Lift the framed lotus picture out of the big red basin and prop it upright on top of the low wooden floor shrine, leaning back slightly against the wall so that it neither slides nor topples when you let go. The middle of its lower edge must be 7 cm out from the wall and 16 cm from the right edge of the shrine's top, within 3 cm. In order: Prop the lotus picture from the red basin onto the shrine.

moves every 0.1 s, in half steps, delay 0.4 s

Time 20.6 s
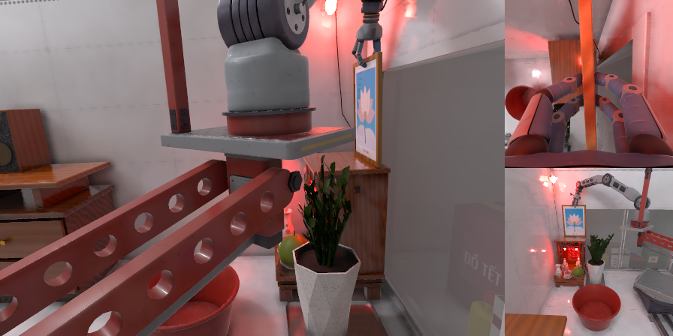C513 R615469566503594534600499494009t518488645i518513646m482506646r482494646e560408466

hold
hold
hold
R500496500
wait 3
R500502500t500523487i500465478m500477487r500525485
R498506500t500507497i500488496m500493497r500507497
Rt500499500i500500501m500501500r500499500
R500506500500500498500i500501500m500501500r500499500
R504506500500500494500m500501500r500499500
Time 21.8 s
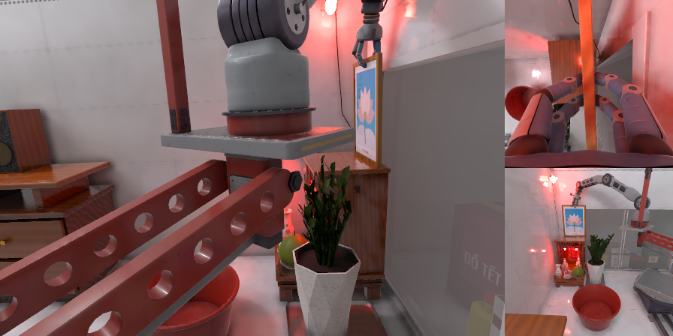C513 R615470566503594534600499494009t518488645i518513646m482506646r482494646e560408466

R506502500498500492500t500500499i500500499
R510500500498500488500t500497499i500502499m500502499r500498499
R512500498498500482500t500492500i500506499m500509499r500491499
R514498498500500480500t500491501i500508499m500512500r500487499
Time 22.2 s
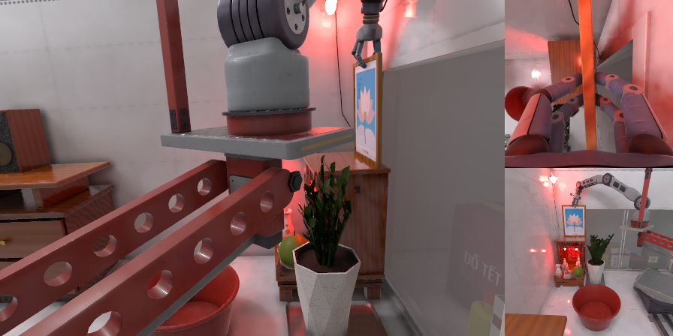C513 R615470566503594535600499494013t518486646i518515647m482508646r482491647e560408466

R514500500500500480500t500495501i500505500r500490501
R516498500500500478500t500499501i500501501m500506501r500495501
R514496500498500478500t500502501
R514498500498500478500
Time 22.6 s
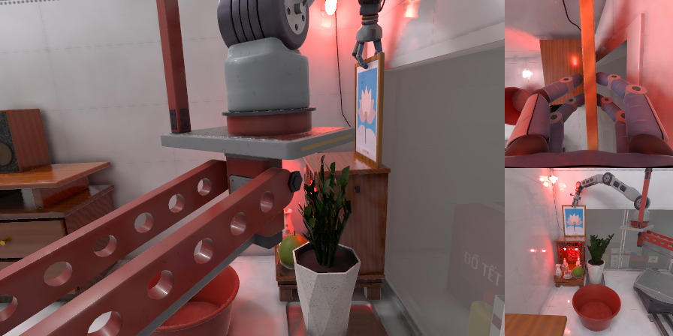C513 R617470566512593534599490494019t518482645i518518646m482511646r482489646e558406466

R514498500500500480500t500501500i500499500
R512494498500500482500
R510494498500500486500
R506492500
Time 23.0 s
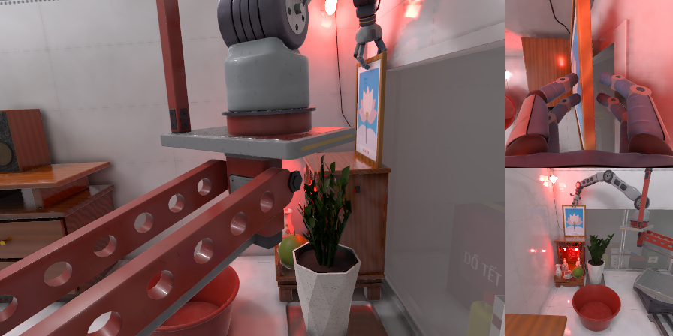C513 R621470566525591534597475494028t518478647i518522647m482520646r482479647e555402465

R506488500
R504486500
R502484500
R500482500
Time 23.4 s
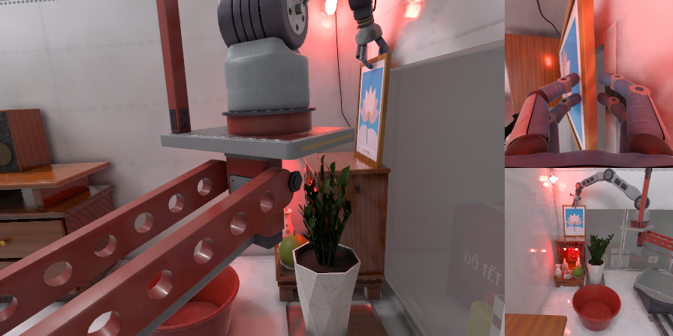C513 R624469566536587533593463494026t518479647i518522647m482521646r482479647e553400464

R500482500
R496476500
R494472500
R486468500
